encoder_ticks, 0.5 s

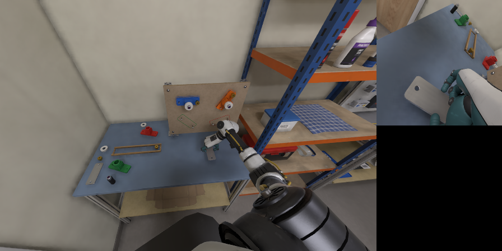R joints 14 41 78 73 -83 -78, 431 -421 858, 5 -6 -100, 37 93 -3, 28, tips 17 18 108, 17 76 108, 6 45 63, -10 43 56, -22 42 51. Torso joints 434. Base. Head -30 42. Camera 65 -48 1544, 64 -37 -67, -50 -87 0
2206,2512,2941,2873,1108,1162,28,17,18,108,17,76,108,6,45,63,-10,43,56,-22,42,51,434,0,0,2048,1708,2525

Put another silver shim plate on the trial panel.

2080,2529,3196,2737,1219,1175,13,17,34,103,19,60,102,6,45,63,-11,44,55,-22,42,51,434,0,0,2048,1709,2525
